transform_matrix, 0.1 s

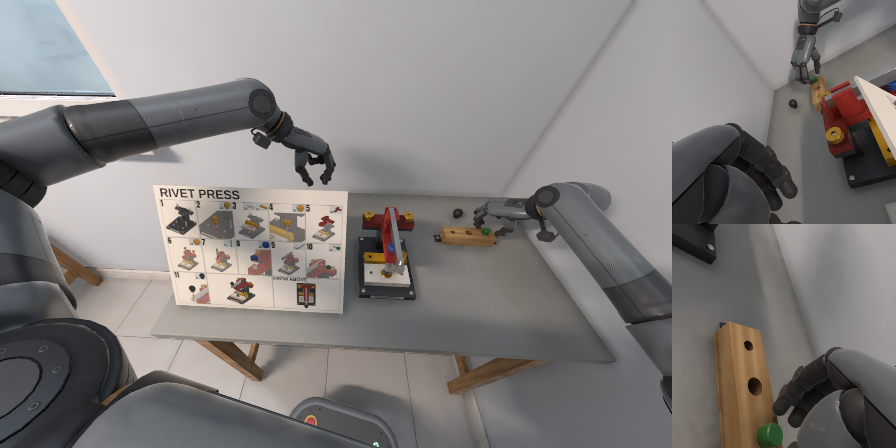R 685 -319 840, 20 -14 -97, 56 83 0, 36, tips 17 21 124, 26 73 125, 6 73 125, -13 40 67. L 578 180 1004, 0 -6 -100, -53 85 -5, 19, tips 17 -29 123, 25 -65 124, 6 -65 125, -13 -40 66. Base. Head 14 46. Camera 128 19 1335, 67 17 -72, 24 -97 0
right matrix: -0.802 0.561 0.205 0.685 0.545 0.827 -0.136 -0.319 -0.246 0.003 -0.969 0.840; gripper: 0.036; thumb: 0.017 0.021 0.124; index: 0.026 0.073 0.125; middle: 0.006 0.073 0.125; ring: -0.013 0.040 0.067
left matrix: -0.847 -0.532 0.003 0.578 -0.531 0.845 -0.057 0.180 0.028 -0.050 -0.998 1.004; gripper: 0.019; thumb: 0.017 -0.029 0.123; index: 0.025 -0.065 0.124; middle: 0.006 -0.065 0.125; ring: -0.013 -0.040 0.066
base: 0.000 0.000 0.000
head: 0.242 0.805

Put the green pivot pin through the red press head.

right matrix: -0.802 0.561 0.205 0.685 0.544 0.828 -0.136 -0.318 -0.246 0.003 -0.969 0.834; gripper: 0.032; thumb: 0.017 0.025 0.124; index: 0.026 0.070 0.125; middle: 0.006 0.070 0.125; ring: -0.013 0.040 0.068
left matrix: -0.847 -0.532 0.004 0.577 -0.531 0.845 -0.057 0.180 0.027 -0.050 -0.998 1.004; thumb: 0.017 -0.030 0.123
